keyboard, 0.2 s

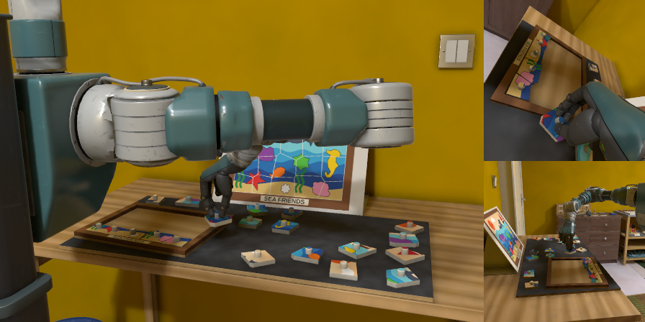R -60 358 1044, 1 100 0, -78 1 63, 6, tips 15 35 124, 24 56 126, 7 55 125, -10 40 58, -21 40 52. Base. Camera 432, 0 23 97, 100 2 0

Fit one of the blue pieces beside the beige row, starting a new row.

> a51 w15 q8 x6 thumb 0 1 -1 index 0 -1 -1 ring 0 1 -1
